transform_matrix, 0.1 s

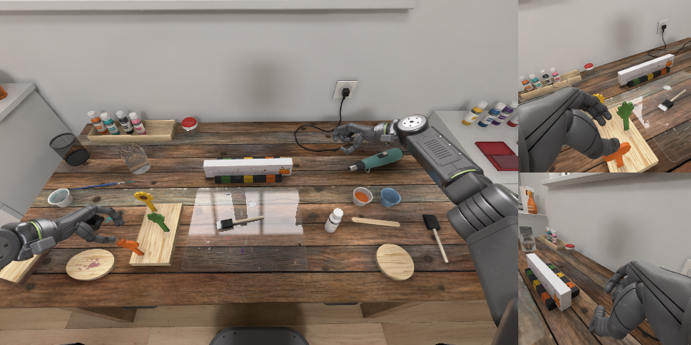R 641 -244 923, -10 59 -80, 88 43 21, 12, tips 15 22 91, 15 57 91, 5 37 62, -8 34 55, -18 33 50. L 354 338 935, 1 -49 -87, -100 0 -1, 27, tips 13 -19 104, 20 -59 105, 5 -59 106, -8 -34 56, -18 -33 50. Base. Head 0 52. Camera 128 1 1439, 62 0 -79, 0 -100 0
right matrix: -0.464 0.880 -0.100 0.641 0.684 0.428 0.591 -0.244 0.563 0.205 -0.800 0.923; gripper: 0.012; thumb: 0.015 0.022 0.091; index: 0.015 0.057 0.091; middle: 0.005 0.037 0.062; ring: -0.008 0.034 0.055; little: -0.018 0.033 0.050
left matrix: 0.002 -1.000 0.007 0.354 -0.873 -0.005 -0.488 0.338 0.488 -0.006 -0.873 0.935; gripper: 0.027; thumb: 0.013 -0.019 0.104; index: 0.020 -0.059 0.105; middle: 0.005 -0.059 0.106; ring: -0.008 -0.034 0.056; little: -0.018 -0.033 0.050
base: 0.000 0.000 0.000
head: 0.001 0.901

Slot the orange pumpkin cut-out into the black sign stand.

right matrix: -0.463 0.880 -0.100 0.641 0.684 0.427 0.591 -0.244 0.563 0.205 -0.800 0.923; gripper: 0.013; thumb: 0.015 0.021 0.091; index: 0.015 0.057 0.092; middle: 0.005 0.036 0.062
left matrix: 0.003 -1.000 0.004 0.350 -0.874 -0.004 -0.485 0.343 0.485 -0.002 -0.874 0.933; thumb: 0.013 -0.019 0.105; middle: 0.005 -0.058 0.105; ring: -0.008 -0.034 0.055
